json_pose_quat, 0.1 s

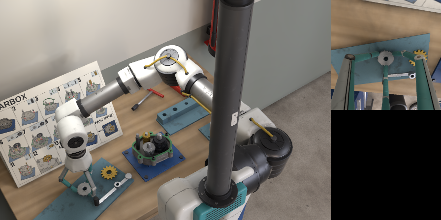R 448 167 21, 0 0 -100, -35 -94 0, 46, tips 0 -29 199, 25 15 200, -26 15 199. Base. Camera -408 406 1342, 56 -37 -74, -54 -84 1
{"arm": {"position": [0.448, 0.167, 0.021], "rotation": [0.001, -0.984, 0.178, 0.000], "gripper": 0.046, "thumb": [0.000, -0.029, 0.199], "index": [0.025, 0.015, 0.200], "middle": [-0.026, 0.015, 0.199]}, "base": [0.000, 0.000, 0.000]}

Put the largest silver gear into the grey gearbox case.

{"arm": {"gripper": 0.031, "thumb": [0.000, -0.024, 0.198], "index": [0.017, 0.010, 0.198], "middle": [-0.019, 0.011, 0.198]}}
